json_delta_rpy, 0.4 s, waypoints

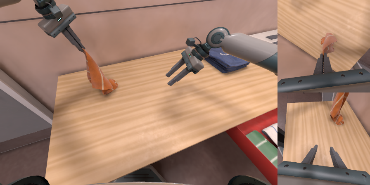R 574 -166 1017, 0 53 -85, 100 0 0, 55. L 668 290 1141, 27 -18 -95, -78 53 -32, 4. Base. Head 0 50. Camera 133 0 1434, 64 0 -77, 0 -100 0

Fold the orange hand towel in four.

{"right": {"position": {"x": 6.4, "y": -5.8, "z": 20.8}, "rotation": {"roll": 6.5, "pitch": 0.2, "yaw": 0.0}}, "left": {"position": {"x": -14.1, "y": -44.5, "z": 65.5}, "rotation": {"roll": -1.2, "pitch": -2.5, "yaw": 9.8}, "grip": 0.05}, "base": {"forward": 0.0, "left": -0.3, "turn_left": 0.0}}
